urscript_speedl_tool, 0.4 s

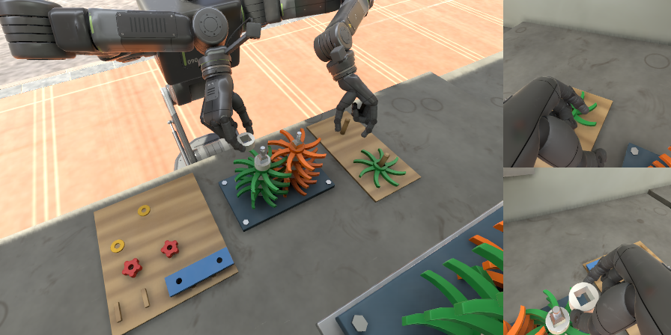R -20 399 375, 47 87 -17, -34 0 -94, 21, tips 15 23 124, 15 71 125, 6 45 63, -10 43 56, -22 41 51. L 258 474 475, -16 86 -48, -95 0 32, 34, tips 15 -13 124, 15 -80 125, 6 -44 74, -10 -40 66, -21 -39 59. Base. Camera 626, -1 80 60, 100 1 0

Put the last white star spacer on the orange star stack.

speedl(in_tool([0.134, -0.144, 0.081, -0.02, 0.02, 0.03]), a=5) # right
rq_move(240) # right
set_thumb([0.000, 0.000, 0.000]) # right
set_index([0.000, 0.000, 0.000]) # right
set_middle([0.000, 0.000, 0.000]) # right
set_ring([0.000, 0.000, 0.000]) # right
set_little([0.000, 0.000, 0.000]) # right
speedl(in_tool([-0.104, -0.171, 0.103, 0.19, -0.01, -0.35]), a=5) # left
rq_move(166) # left
set_thumb([0.000, 0.000, 0.000]) # left
set_index([0.000, 0.000, 0.000]) # left
set_middle([0.000, 0.000, 0.000]) # left
set_ring([0.000, 0.000, 0.000]) # left
set_little([0.000, 0.000, 0.000]) # left
set_base([0.000, 0.000, 0.000])
